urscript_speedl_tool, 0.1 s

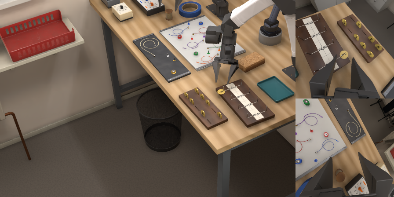R -4 1218 1982, -31 84 -45, -92 -38 -9, 75. L 193 1273 1499, -18 76 -62, -95 2 30, 44. Camera 1334, -5 67 74, 100 8 0

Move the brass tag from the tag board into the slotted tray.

speedl(in_tool([0.000, 0.000, 0.000, 0.00, 0.00, 0.00]), a=5) # right
rq_move(0) # right
speedl(in_tool([-0.009, 0.000, 0.070, 0.01, 0.05, 0.03]), a=5) # left
rq_move(105) # left
